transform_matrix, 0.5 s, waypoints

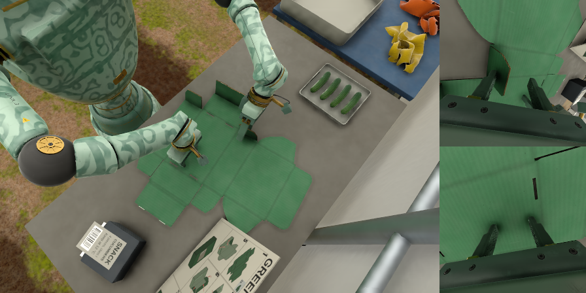R 475 -80 15, 0 0 -100, 0 -100 0, 59. L 595 73 70, 1 -50 -87, 1 -87 50, 60. Base. Camera 709 -260 813, -19 31 -93, 84 54 1
right matrix: 1.000 -0.003 0.003 0.475 -0.003 -1.000 -0.002 -0.080 0.003 0.002 -1.000 0.015; gripper: 0.059
left matrix: 1.000 0.013 0.010 0.595 0.016 -0.868 -0.496 0.073 0.002 0.496 -0.868 0.070; gripper: 0.060
base: 0.000 0.000 0.000

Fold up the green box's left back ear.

right matrix: 1.000 0.000 -0.002 0.474 0.000 -1.000 -0.009 -0.080 -0.002 0.009 -1.000 0.008; gripper: 0.060
left matrix: 1.000 0.008 0.014 0.596 0.014 -0.869 -0.495 0.034 0.008 0.496 -0.869 0.036
